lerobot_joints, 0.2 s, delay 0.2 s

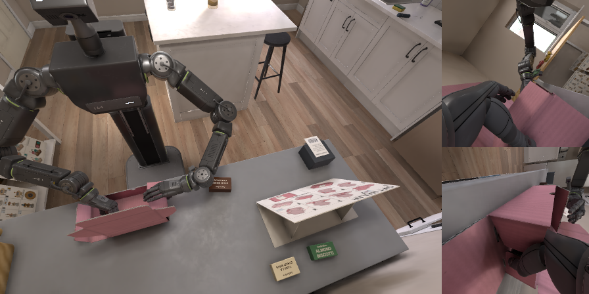R joints 38 51 -71 115 15 -36 -20, 499 -118 844, 74 -14 -66, 11 99 -9, 0, tips 13 37 102, 18 48 105, 3 47 104, -11 46 102, -23 45 92. L joints 44 48 -62 90 141 -51 -101, 477 83 917, 12 -65 -75, 13 76 -63, 81, tips 13 8 103, 18 -89 104, 3 -90 105, -11 -90 102, -24 -87 86. Torso joints 740. Base. Camera 787 193 1689, -50 22 -84, 30 95 7
{"right_j1.pos": 37.7, "right_j2.pos": 50.8, "right_j3.pos": -71.1, "right_j4.pos": 115.4, "right_j5.pos": 15.4, "right_j6.pos": -36.3, "right_j7.pos": -20.4, "right_grip.pos": 0, "right_thumb_x.pos": 13.5, "right_thumb_y.pos": 36.9, "right_thumb_z.pos": 102.2, "right_index_x.pos": 17.7, "right_index_y.pos": 47.9, "right_index_z.pos": 104.8, "right_middle_x.pos": 3.5, "right_middle_y.pos": 47.0, "right_middle_z.pos": 104.3, "right_ring_x.pos": -10.7, "right_ring_y.pos": 45.7, "right_ring_z.pos": 101.6, "right_little_x.pos": -22.8, "right_little_y.pos": 45.4, "right_little_z.pos": 91.9, "left_j1.pos": 44.1, "left_j2.pos": 48.2, "left_j3.pos": -62.2, "left_j4.pos": 90.4, "left_j5.pos": 141.3, "left_j6.pos": -51.3, "left_j7.pos": -101.0, "left_grip.pos": 100, "left_thumb_x.pos": 12.9, "left_thumb_y.pos": 7.8, "left_thumb_z.pos": 102.8, "left_index_x.pos": 17.7, "left_index_y.pos": -89.1, "left_index_z.pos": 104.2, "left_middle_x.pos": 3.4, "left_middle_y.pos": -89.5, "left_middle_z.pos": 105.1, "left_ring_x.pos": -10.6, "left_ring_y.pos": -90.4, "left_ring_z.pos": 102.0, "left_little_x.pos": -23.6, "left_little_y.pos": -86.8, "left_little_z.pos": 86.4, "t1.pos": 740.2, "forward.pos": 0.0, "left.pos": 0.0, "turn_left.pos": 0.0}

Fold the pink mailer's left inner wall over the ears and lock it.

{"right_j1.pos": 37.7, "right_j2.pos": 50.7, "right_j3.pos": -71.2, "right_j4.pos": 115.2, "right_j5.pos": 15.4, "right_j6.pos": -36.4, "right_j7.pos": -20.4, "right_grip.pos": 0, "right_thumb_x.pos": 14.5, "right_thumb_y.pos": 52.0, "right_thumb_z.pos": 95.2, "right_index_x.pos": 17.0, "right_index_y.pos": 36.0, "right_index_z.pos": 99.8, "right_middle_x.pos": 3.7, "right_middle_y.pos": 43.5, "right_middle_z.pos": 102.8, "right_ring_x.pos": -9.7, "right_ring_y.pos": 45.1, "right_ring_z.pos": 101.4, "right_little_x.pos": -22.6, "right_little_y.pos": 45.4, "right_little_z.pos": 91.9, "left_j1.pos": 43.6, "left_j2.pos": 47.8, "left_j3.pos": -62.1, "left_j4.pos": 89.5, "left_j5.pos": 141.3, "left_j6.pos": -51.7, "left_j7.pos": -101.8, "left_grip.pos": 82, "left_thumb_x.pos": 13.1, "left_thumb_y.pos": 5.2, "left_thumb_z.pos": 104.2, "left_index_x.pos": 17.6, "left_index_y.pos": -72.5, "left_index_z.pos": 105.4, "left_middle_x.pos": 3.4, "left_middle_y.pos": -73.1, "left_middle_z.pos": 105.1, "left_ring_x.pos": -10.5, "left_ring_y.pos": -73.7, "left_ring_z.pos": 102.2, "left_little_x.pos": -23.2, "left_little_y.pos": -74.3, "left_little_z.pos": 91.8, "t1.pos": 740.1, "forward.pos": 0.0, "left.pos": 0.0, "turn_left.pos": 0.0}
